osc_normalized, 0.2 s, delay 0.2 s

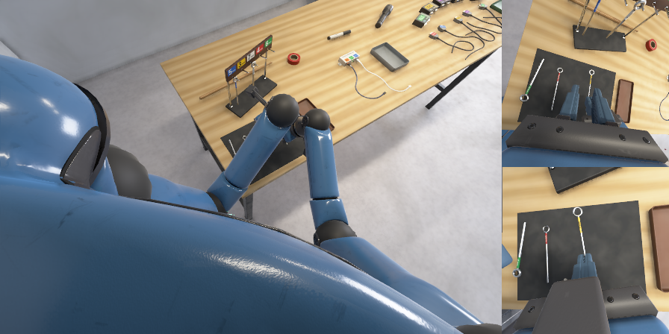R 549 115 63, 22 45 -87, 89 -45 -1, 1. L 512 163 175, 45 30 -84, 82 -52 25, 26. Camera 85 25 772, 37 17 -91, 42 -91 0

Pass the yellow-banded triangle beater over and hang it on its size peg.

[-0.046, 0.047, 0.030, 0.198, -0.109, 0.072, 0.99, 0.000, 0.000, 0.000, 0.000, 0.000, 0.000, 0.44]
